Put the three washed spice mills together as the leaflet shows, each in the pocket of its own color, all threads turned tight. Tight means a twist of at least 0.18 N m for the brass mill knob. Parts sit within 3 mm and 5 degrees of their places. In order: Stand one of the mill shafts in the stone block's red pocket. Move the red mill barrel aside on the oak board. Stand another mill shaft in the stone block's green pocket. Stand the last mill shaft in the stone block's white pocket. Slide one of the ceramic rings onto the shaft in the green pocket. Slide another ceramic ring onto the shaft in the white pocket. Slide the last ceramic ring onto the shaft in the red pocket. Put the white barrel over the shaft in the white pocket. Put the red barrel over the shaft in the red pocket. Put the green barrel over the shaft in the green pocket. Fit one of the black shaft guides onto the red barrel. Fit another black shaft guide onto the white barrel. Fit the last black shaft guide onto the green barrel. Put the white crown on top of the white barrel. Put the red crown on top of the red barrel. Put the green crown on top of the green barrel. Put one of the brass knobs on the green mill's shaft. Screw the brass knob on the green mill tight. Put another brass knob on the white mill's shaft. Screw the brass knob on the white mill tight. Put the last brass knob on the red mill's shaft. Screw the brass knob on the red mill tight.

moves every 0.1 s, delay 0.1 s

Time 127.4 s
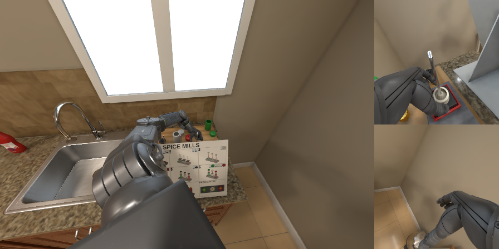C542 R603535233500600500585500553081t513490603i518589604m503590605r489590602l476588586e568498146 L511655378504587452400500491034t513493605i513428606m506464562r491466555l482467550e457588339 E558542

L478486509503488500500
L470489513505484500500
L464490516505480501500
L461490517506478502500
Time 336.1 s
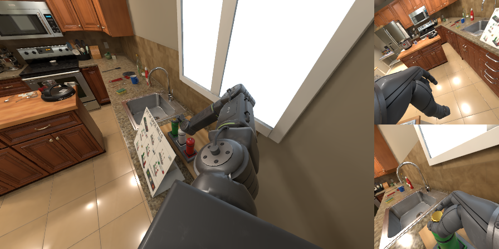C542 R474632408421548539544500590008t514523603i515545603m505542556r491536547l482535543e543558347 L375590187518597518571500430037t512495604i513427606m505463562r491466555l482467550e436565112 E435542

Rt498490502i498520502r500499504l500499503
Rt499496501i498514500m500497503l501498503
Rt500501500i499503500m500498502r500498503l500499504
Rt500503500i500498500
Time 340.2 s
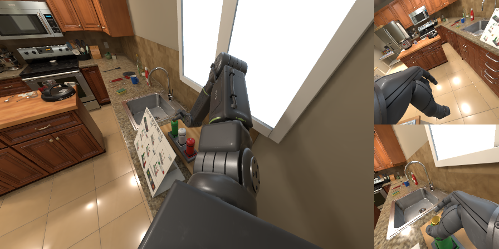C542 R478622402422557526532500595021t512516604i513563606m505536562r491534555l482533550e529531348 L376590187518597518571500430037t512495604i513427606m505463562r491466555l482467550e437565112 E435542

R530502455497480484500e490473491
R529504455497479484500
R528504454498479484500
R527504453499479483500
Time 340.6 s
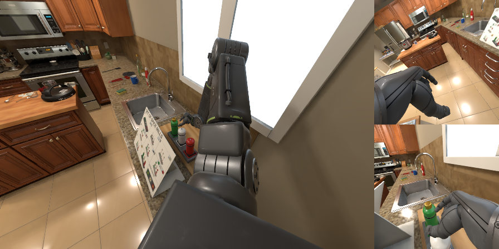C542 R487622388430571509511499599021t512516604i513563606m505536562r491534555l482533550e525522345 L375590187518597518571500430037t512495604i513427606m505463562r491466555l482467550e436565112 E435542

R527504453500479483500
R527504453501479483500e485488495
R527504453502479484500e484491497
R527505453503479484500
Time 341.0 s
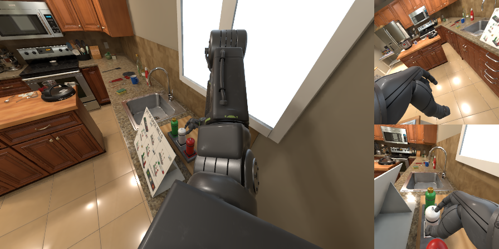C542 R496624373444583494489499599021t512516604i513563606m505536562r491534555l482533550e522517343 L375590187518597518571500430037t512495604i513427606m505463562r491466555l482467550e436565112 E435542

R526506454504479484500
R525510456504479484500
R522515461505479485500
R519522466506479485500
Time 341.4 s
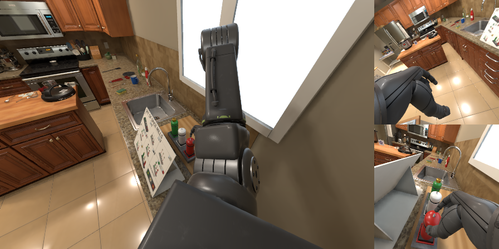C542 R505626359461591487467499594021t512516604i513563606m505536562r491534555l482533550e518515343 L375590187518597518571500430037t512495604i513427606m505463562r491466555l482467550e436565112 E435542

R516530472507479485500
R512538478508480486500e503534515
R508547485508480487500
R504553491509481488500
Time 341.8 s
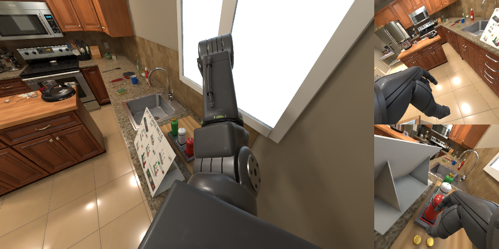C542 R511635349480597488446499584021t512516604i513563606m505536562r491534555l482533550e518522346 L375590187518597518571500430037t512495604i513427606m505463562r491466555l482467550e436565112 E435542

R502555495509482488500
R501553497509483490500e535545506
R501543498508486492500e533538502
R500532499506490494500e529529499
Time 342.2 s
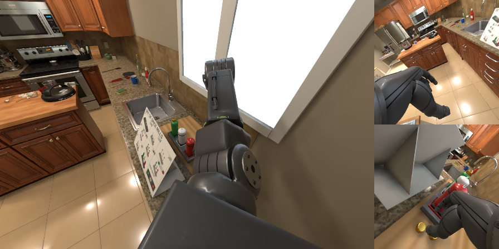C542 R512652347495600495430500571021t512516604i513563606m505536562r491534555l482533550e525537350 L375590187518597518571500430037t512495604i513427606m505463562r491466555l482467550e436565112 E435542

R500518499e516516499
hold
R500502499501499500500
hold
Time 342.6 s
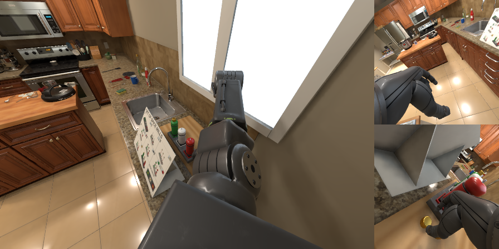C542 R512660347500600500424500565021t512516604i513563606m505536562r491534555l482533550e532545350 L375590187518597518571500430037t512495604i513427606m505463562r491466555l482467550e436565112 E435542

hold
hold
R502508500
R502517500
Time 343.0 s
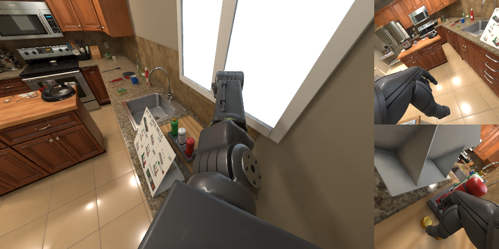C542 R512660347500600500424500565021t512516604i513563606m505536562r491534555l482533550e532545350 L375590187518597518571500430037t512495604i513427606m505463562r491466555l482467550e436565112 E435542

R501523500
R502523500
R501517500
hold
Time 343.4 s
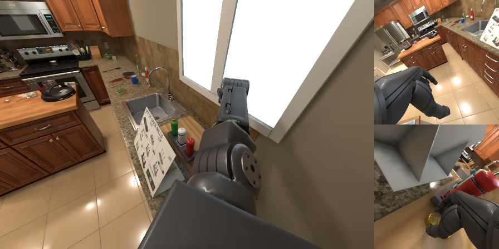C542 R512667347500600500424500565021t512516604i513563606m505536562r491534555l482533550e538551349 L375590187518597518571500430037t512495604i513427606m505463562r491466555l482467550e436565112 E435542

hold
hold
hold
Rt500505500i500494500
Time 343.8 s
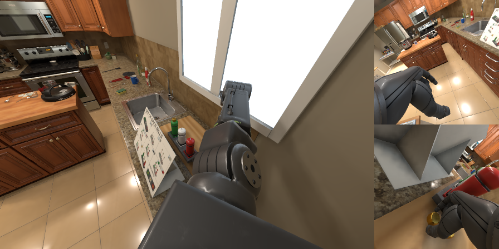C542 R512669347500600500424500565021t512516604i513563606m505536562r491534555l482533550e540553348 L375590187518597518571500430037t512495604i513427606m505463562r491466555l482467550e436565112 E435542

hold
Ri500493499
Rt500504500i500493499
Rt500504500i500494500
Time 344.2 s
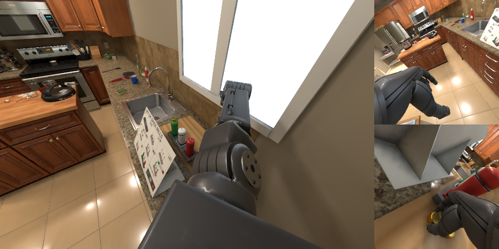C542 R512669347500600500424500565014t513520604i513556605m505536562r491534555l482533550e540553348 L375590187518597518571500430037t512495604i513427606m505463562r491466555l482467550e436565112 E435542

Rt500499500i500501500
Rt501505499i501495499l500500499
Rt501512497i502489496m500500498r500500498l500500498
Rt501516496i502485495
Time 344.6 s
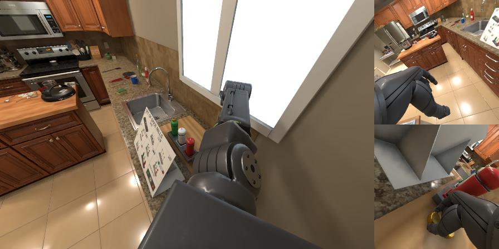C542 R512669347500600500424500565012t513521604i513555605m505536562r491534555l482533550e540553348 L375590187518597518571500430037t512495604i513427606m505463562r491466555l482467550e436565112 E435542

Rm501500497r500500498l501500498
Rt501516495i502486495m500500497r500500498l501500498
Rr500500498
Rm500500497r500500498l500500498
Ri502485495r500500498l500500498
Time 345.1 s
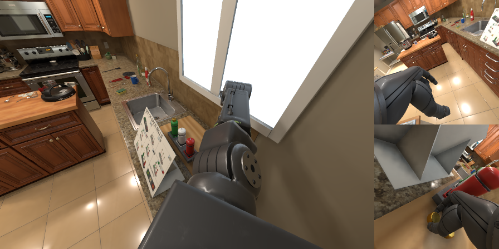C542 R512669347500600500424500565010t513523604i513554605m505537558r492534552l483533547e540553348 L375590187518597518571500430037t512495604i513427606m505463562r491466555l482467550e436565112 E435542

hold
Rt502515496m500500498r500500498l500501498
R501498500500499500500
R501492500500497500500
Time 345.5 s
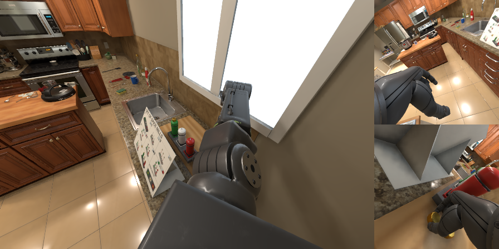C542 R512669347500600500424500565010t513523604i513554605m505537556r492533550l482533545e540553348 L375590187518597518571500430037t512495604i513427606m505463562r491466555l482467550e436565112 E435542

R501483499500495500500t501515496m500501498r500501499l500501499
R501469499500491500500
R500455499500487500500
R500442499500483500500
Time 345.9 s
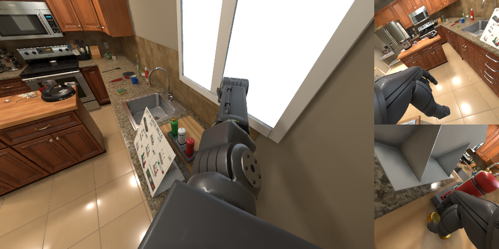C542 R512664347500600500421500561011t513523604i513554605m505537553r492534548l482534544e536549349 L375590187518597518571500430037t512495604i513427606m505463562r491466555l482467550e436565112 E435542

R500434500500481500500r500501499l500501499e443439496
R500429500500479500500
R500429501500478500500
R497434506500477500500
